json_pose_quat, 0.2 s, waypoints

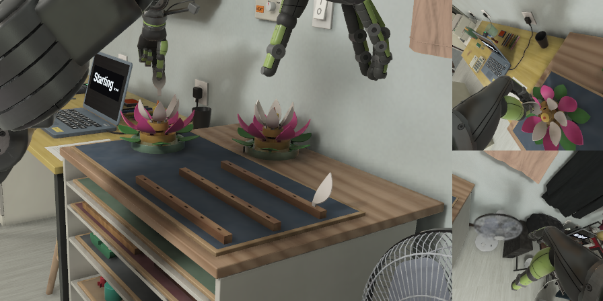R 421 -379 387, 0 -1 -100, 100 0 0, 96, tips 15 -12 123, 21 106 124, 4 106 125, -13 107 122, -28 104 102. L 300 609 196, 0 -28 -96, 3 -96 28, 0, tips 15 -41 124, 23 -52 126, 7 -53 124, -10 -43 56, -22 -42 51. Base. Camera 199 -1031 493, 17 94 -29, 99 -17 4
{"right": {"position": [0.421, -0.379, 0.387], "rotation": [0.003, 0.707, 0.707, -0.002], "gripper": 0.096, "thumb": [0.015, -0.012, 0.123], "index": [0.021, 0.106, 0.124], "middle": [0.004, 0.106, 0.125], "ring": [-0.013, 0.107, 0.122], "little": [-0.028, 0.104, 0.102]}, "left": {"position": [0.300, 0.609, 0.196], "rotation": [0.141, 0.990, 0.012, -0.002], "gripper": 0.000, "thumb": [0.015, -0.041, 0.124], "index": [0.023, -0.052, 0.126], "middle": [0.007, -0.053, 0.124], "ring": [-0.010, -0.043, 0.056], "little": [-0.022, -0.042, 0.051]}, "base": [0.000, 0.000, 0.000]}

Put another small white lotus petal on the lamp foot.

{"left": {"position": [0.295, 0.618, 0.165], "rotation": [0.134, 0.991, 0.025, -0.001], "thumb": [0.016, -0.051, 0.120], "index": [0.022, -0.046, 0.123], "middle": [0.006, -0.049, 0.122], "ring": [-0.011, -0.043, 0.055]}}
